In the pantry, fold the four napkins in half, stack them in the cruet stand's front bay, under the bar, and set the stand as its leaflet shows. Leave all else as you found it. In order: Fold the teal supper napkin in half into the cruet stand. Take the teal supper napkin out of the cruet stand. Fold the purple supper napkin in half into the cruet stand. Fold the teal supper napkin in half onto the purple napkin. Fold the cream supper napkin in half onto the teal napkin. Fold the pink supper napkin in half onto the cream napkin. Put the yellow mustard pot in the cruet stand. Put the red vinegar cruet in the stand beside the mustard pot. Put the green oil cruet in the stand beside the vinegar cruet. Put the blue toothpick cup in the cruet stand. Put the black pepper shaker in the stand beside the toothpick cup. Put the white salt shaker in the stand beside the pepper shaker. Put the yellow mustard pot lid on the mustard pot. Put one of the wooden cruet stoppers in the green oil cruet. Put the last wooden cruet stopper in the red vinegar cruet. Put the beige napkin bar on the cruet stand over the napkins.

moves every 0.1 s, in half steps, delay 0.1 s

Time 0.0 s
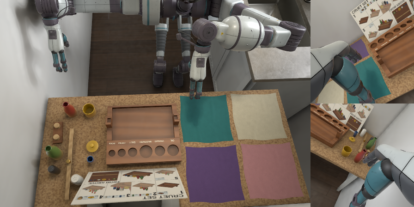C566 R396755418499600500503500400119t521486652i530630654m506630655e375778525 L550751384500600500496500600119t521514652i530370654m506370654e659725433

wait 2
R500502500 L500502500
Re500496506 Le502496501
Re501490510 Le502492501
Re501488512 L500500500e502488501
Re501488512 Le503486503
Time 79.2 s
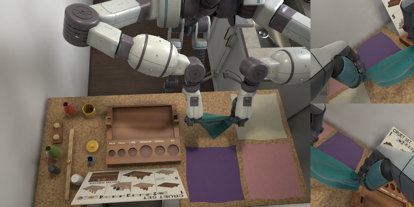C566 R549764346500600503503503400000t522550652i530570654m506567654e439676396 L597764348499600503497497600000t522450651i530431653m506432653e709714400

R512542530506500500500e512512482 L510542531506500500500
R510542532506500500500e512512482 L510542532506500500500
R511538534506500500500e514512482 L512540532506500500500
R511536536506500500500e514512482 L513538534508500500500
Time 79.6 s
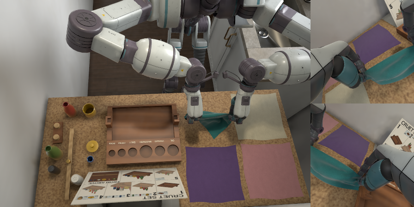C566 R552772353500600507503507400000t522550652i530570654m506567654e441678392 L599773354499600508497492600000t522450651i530431653m506432653e712718403

R514538538508500500500e515514480 L513538536508500500500
R514536538508500500500 L514536538508500500500
R514534538508500500500 L514534540508500500500
R512532540508500500500 L512532540508500500500
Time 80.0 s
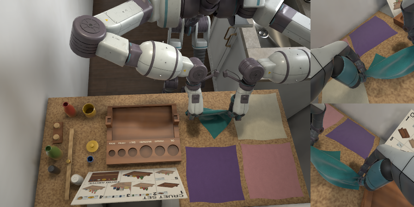C566 R554780361500599513503513401000t522550652i530570654m506567654e445681388 L602780363499599513497487599000t522450651i530431653m506432653e715721407

R511524534506500500500 L511526536508500500500
R509518529506500500500 L509518529
R507512519 L505512519504500499500e506498507
R503508514 L503508514504500499500
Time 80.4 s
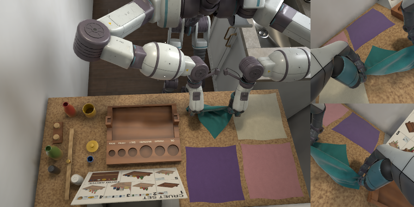C566 R557784368499599517502517401000t522550652i530570654m506567654e448682385 L604784369499599517497483598000t522450651i530431653m506432653e717723409

R501504506502500500500 L501504506
hold
hold
R500498500
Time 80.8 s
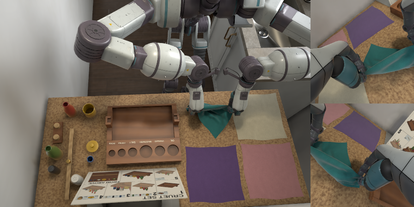C566 R557785368500598518502518402000t522550652i530570654m506567654e448682385 L604785370499598518497482598000t522450651i530431653m506432653e717723410

hold
hold
R498504500t500503499i500498499m500501500
R499508502t499491501i500507500m499511501
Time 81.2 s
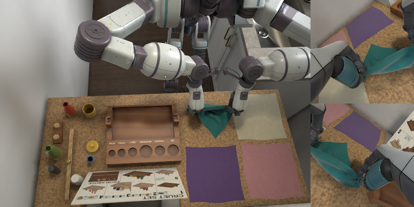C566 R557785369500598518502518402000t522550652i530570654m506567654e448682385 L604785370499598518497482598000t522450651i530431653m506432653e717723410

R497510503t499479501i500518500m499519500e498512499
R497510503t499475501i500520501m500515500e498512499
R497510503m500514500e500510498
R499508502e501506498
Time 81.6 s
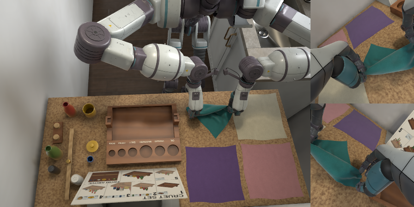C566 R556787369500598518502518402040t521527653i530589655m506586654e447684385 L604785370499598518497482598000t522450651i530431653m506432653e717723410

hold
Rm500502500
hold
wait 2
R500498498500498500500
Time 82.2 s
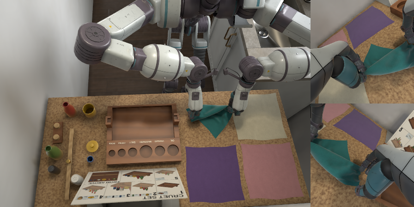C566 R556788369500598518502518402046t521524653i530591655m506591654e448684385 L604785370499598518497482598000t522450651i530431653m506432653e717723410

R499494496498496500500 L502500500
R500488494496492501500 L502498500
R502482491496488499500 L502498500
R505478488496484499500 L504498499
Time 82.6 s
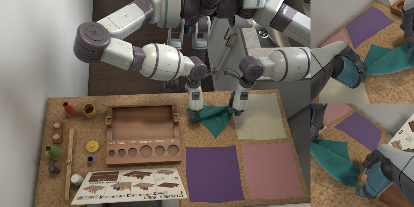C566 R556785368498599516508516402046t521524653i530591655m506591654e446683386 L604785370499598518497482598000t522450651i530431653m506432653e718723410

R508476483494482500500 L504498499
R510478481493480498500 L504498499
R511484479493480498500 L506500499
R513490478493480498500 L506500499
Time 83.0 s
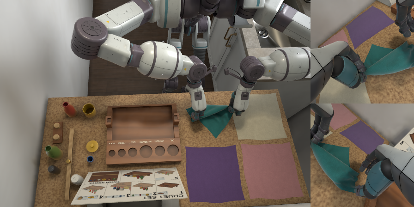C566 R558781364497599511522511403046t521524653i530591655m506591654e444681388 L605784370499598518497482598000t522450651i530431653m506432653e718723411

R515496478493480498500 L504498501
R519500477495480497500e495514497 L504498501
R525502475495480497500 L504498499
R530504472493480498500 L504500499
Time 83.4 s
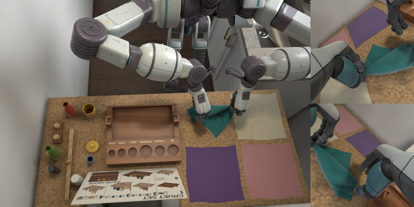C566 R562781359497600507536507407046t521524653i530591655m506591654e445683387 L606784370499598518497482598000t522450651i530431653m506432653e719723412

R534506473493478496500 L504500499
R538506472495478495500 L506498499
R540506471495480495500 L506498499
R544508470495480495500e517530477 L504498499
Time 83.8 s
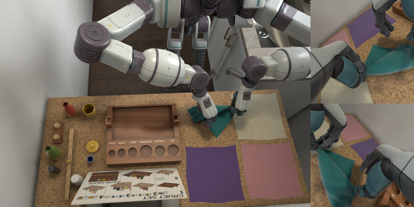C566 R570782353498600502550503413046t521524653i530591655m506591654e449684384 L607784369499598518497482598000t522450651i530431653m506432653e720723413

R544512470495480497500e510554473 L504498499500502500500
R542518471497482497500 L504498499
R540524471497484497500 L504498499
R534536479500486498500 L506500500
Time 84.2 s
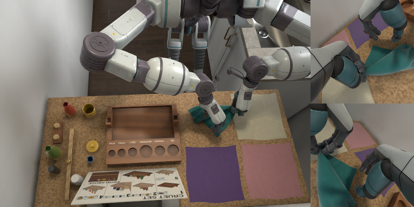C566 R579785347500600500561500421046t521524653i530591655m506591654e453691378 L608784369500598518498482598000t522450651i530431653m506432653e721722414

R529542484500488498500
R521538486500492498500e514532482 L504498499
R514532490500494500500e511536485 L502500500
R509522494e503532489 L502500500
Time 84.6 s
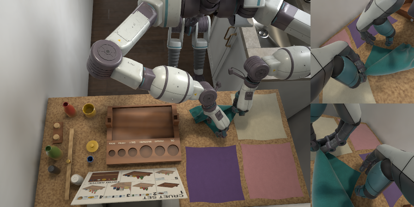C566 R584793344500600500567500426046t521524653i530591655m506591654e458697374 L609783369500598518498482598000t522450651i530431653m506432653e721721415

R506520499
hold
hold
hold
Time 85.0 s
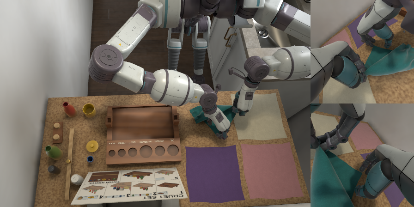C566 R585795343500600500567500426046t521524653i530591655m506591654e458700373 L609783369500598518498482598000t522450651i530431653m506432653e721722415

L500500500
hold
R502506500
R504510501
R507516504500500498500
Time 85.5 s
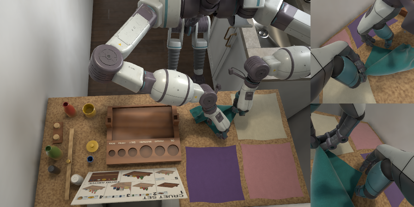C566 R585796343500600500567500426046t521524653i530591655m506591654e458701373 L609783369500598518498482598000t522450651i530431653m506432653e721722415

R510518508498502499500
R512520507
R512520507500504500500
R509518504
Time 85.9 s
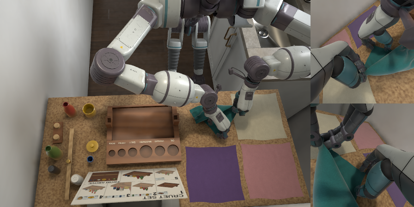C566 R587800345500600499566499425046t521524653i530591655m506591654e461704371 L609783369500598518498482598000t522450651i530431653m506432653e721722415

R507514502
R502508501498500499500
R500508502t501501500
R500506502500500500500i500502499
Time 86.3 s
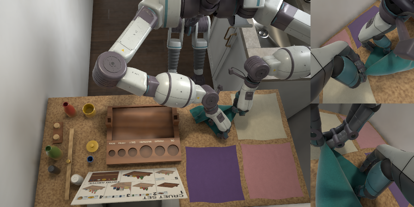C566 R588801345501600499565498424046t520524653i530590655m506591654e461707371 L609783369500598518498482598000t522450651i530431653m506432653e721722415

hold
R500504500t502500500i500501500
hold
Rt503500500i500499500
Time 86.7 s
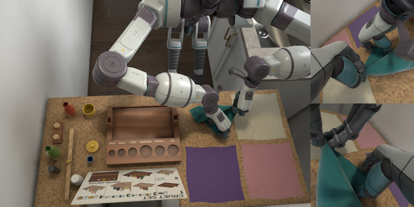C566 R588802345500600499565499424046t520525653i530592655m506591654e461706371 L609783369500598518498482598000t522450651i530431653m506432653e721722415

R500502500
Ri500499500
Rt503500501
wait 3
R502504500500500500500
R502504500502500501500t503500500
hold
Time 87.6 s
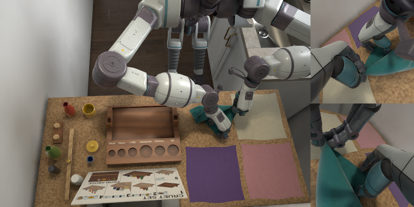C566 R588801345500600500566500424046t521525654i530591654m506591654e461707370 L609783369500598518498482598000t522450651i530431653m506432653e721722415

Ri500501500
Rt499500499
Rt499500500
hold
Rt499500500
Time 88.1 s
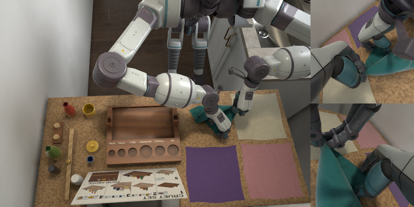C566 R588802345500600500565500424046t522525653i530591654m506591654e461707370 L609783369500598518498482598000t522450651i530431653m506432653e721722415

Rm500501501
Rt499500500
Rt499502500i500500501m500499501
Rt499505500i500496500m500496500
Rt500509500i500492500m500492500
Rt500511500i500489500m500489500
Rt500511500i500488500m500488500
Rt500506499i500496499m500497499
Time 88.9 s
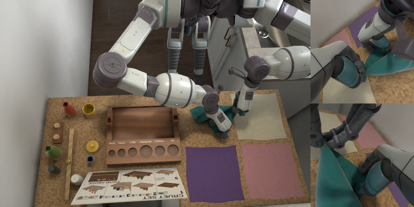C566 R589801345500600500565500424028t521534653i530582655m505583655e461707370 L609783369500598518498482598000t522450651i530431653m506432653e721722415

Rt501512497i500492497m501495498
Rt502518495i500488497m501494498
R498504500
Rt501509497m500496499
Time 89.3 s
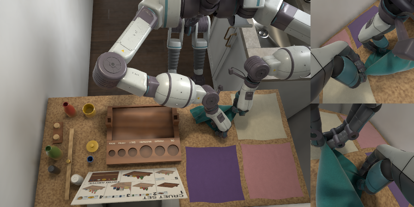C566 R588802345500600500565500424003t523550650i530570652m506576653e461707370 L609783369500598518498482598000t522450651i530431653m506432653e721722415

R500502500i500497499m500497500
R500504500t499500500i500498499
Rt499498501i499500500m500499500
Rt499496502i500501501m500500501
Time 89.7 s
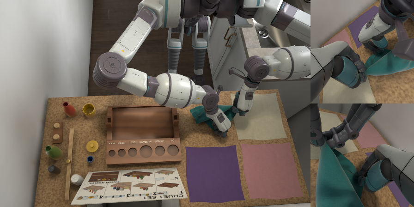C566 R589802345500600500565500424000t522552649i530568652m506573653e461708370 L609783369500598518498482598000t522450651i530431653m506432653e721722415

Rt499494502i500503501
Rt500495502i500503501
Rt500496502i500503501m500501501
Rt500493502i500507502m499503501
R500500500t500491502i500508502m499504501
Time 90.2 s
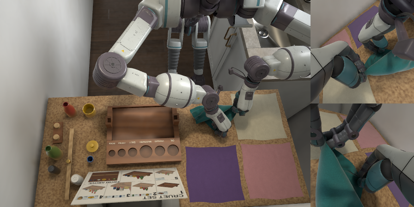C566 R589802345500600500565500424004t522547652i530571653m506573653e461707370 L609783369500598518498482598000t522450651i530431653m506432653e721722415

Rt500490502i500509502m499504502
Rt500492502
hold
Rm500501500
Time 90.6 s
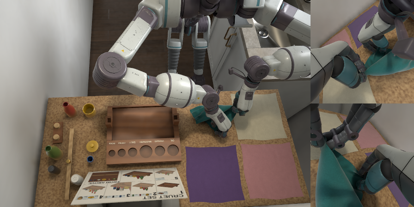C566 R589801345500600500565500424018t522539654i530578655m505576655e461707370 L609783369500598518498482598000t522450651i530431653m506432653e721722415

hold
Rt500504500i500497500m501496500
Rt500507500i500494500m500495500
Rm500495500
Rt500507499i500492499m500494499
Rt500506499i500497499m500495500
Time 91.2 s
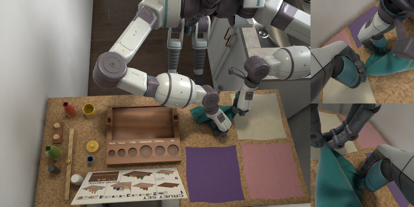C566 R589801345500600500565500424008t522545654i530576656m506571655e461707370 L609783369500598518498482598000t522450651i530431653m506432653e721722415

Rt500506500m500495500
Rm500495500
Rt500504500m500495500
Rt500506500m500494500
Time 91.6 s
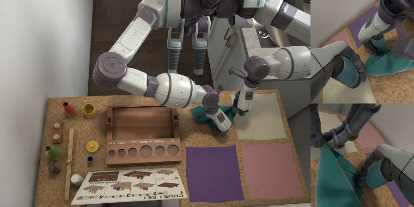C566 R589801345500600500565500424000t522550654i530573655m506566655e461707370 L609783369500598518498482598000t522450651i530431653m506432653e721722415

Rt500505498i500497499m500498499
Rt500508497i500494499m501497498
Rt500511496i500493498m501496497
hold
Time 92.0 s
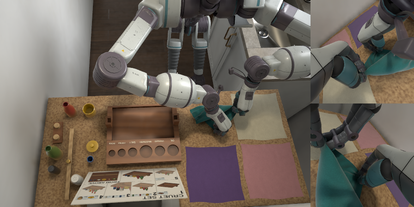C566 R589801345500600500566500424000t522553653i530570654m506565655e461707370 L609783369500598518498482598000t522450651i530431653m506432653e721722415

hold
Ri500496499
hold
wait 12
R500502500500500500500e490538502
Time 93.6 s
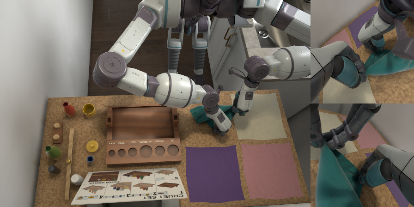C566 R589801345500600500565500424000t522555653i530569654m506565655e461707370 L609783369500598518498482598000t522450651i530431653m506432653e721722415

R498500499e479562505
R496496499500502500500e481546505
R496490501m500497499e488512503
R498480500500504500500e497494503
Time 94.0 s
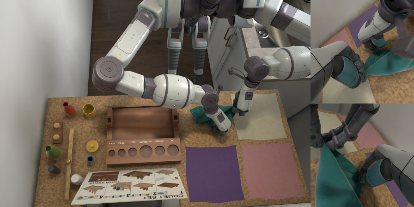C566 R588800345500600500565500424000t521556653i530569654m506562654e458715371 L609783369500598518498482598000t522450651i530431653m506432653e721722415

R498478500500504500500t501506498
R496476501500504500500
R494476501500504500500
R496474501500504500500
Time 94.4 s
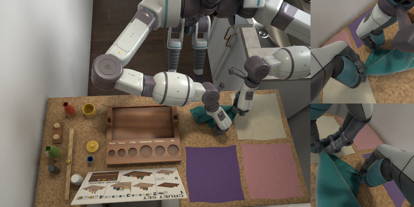C566 R587795346500600500563500422000t522556653i530570654m506562654e457712372 L609783369500598518498482598000t522450651i530431653m506432653e721722415

R496474501500504500500t500503499i500497499m500500499
R498480500
R498484500500502500500t500503498i499496499
R498490500t500499499i499498499m500501500
